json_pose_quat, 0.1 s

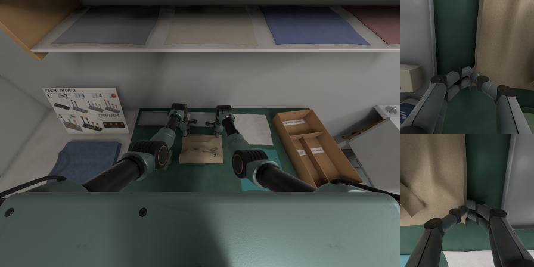R 559 -106 23, 1 6 -100, 100 0 1, 0, tips 0 -9 146, 12 5 147, -12 7 147. L 573 92 21, 0 -7 -100, -100 -1 0, 0, tips 0 13 144, 12 0 145, -12 1 144. Base. Head 0 60. Camera 122 0 800, 49 0 -87, 0 -100 0
{"right": {"position": [0.559, -0.106, 0.023], "rotation": [0.018, -0.706, -0.708, -0.022], "gripper": 0.000, "thumb": [0.000, -0.009, 0.146], "index": [0.012, 0.005, 0.147], "middle": [-0.012, 0.007, 0.147]}, "left": {"position": [0.573, 0.092, 0.021], "rotation": [0.026, 0.710, -0.703, 0.025], "gripper": 0.000, "thumb": [0.000, 0.013, 0.144], "index": [0.012, 0.000, 0.145], "middle": [-0.012, 0.001, 0.144]}, "base": [0.000, 0.000, 0.000], "head": [0.000, 1.052]}

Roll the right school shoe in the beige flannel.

{"right": {"position": [0.557, -0.107, 0.033], "rotation": [0.046, -0.704, -0.707, -0.050], "thumb": [0.000, 0.019, 0.130], "index": [0.012, -0.017, 0.135], "middle": [-0.012, -0.015, 0.136]}, "left": {"position": [0.570, 0.093, 0.032], "rotation": [0.054, 0.709, -0.702, 0.052], "thumb": [0.000, -0.008, 0.133], "index": [0.012, 0.016, 0.136], "middle": [-0.012, 0.015, 0.136]}, "head": [-0.002, 1.052]}
